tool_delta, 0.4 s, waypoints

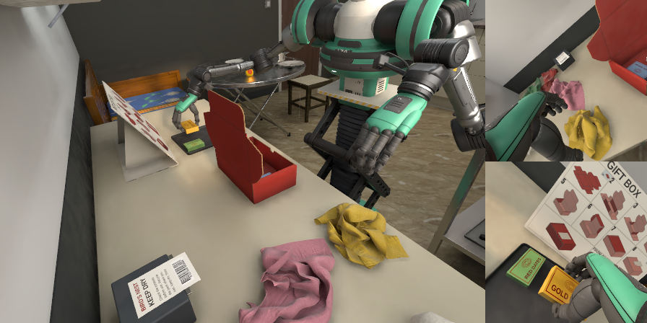R -269 433 988, 0 100 1, -86 0 -52, 51, tips 15 12 124, 21 78 125, 4 79 125, -13 78 122, -28 90 109. L 257 305 457, -1 100 0, 87 0 50, 78, tips 15 0 124, 21 -93 125, 4 -93 125, -13 -94 121, -27 -95 107. Base. Camera 1298, -4 54 84, 100 8 0

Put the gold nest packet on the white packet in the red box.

R500500474501500501485t500512498i500493499m500497500r500498500l500500500 L500500500500500500499t500500500i500499500m500500500r500500500l500500500
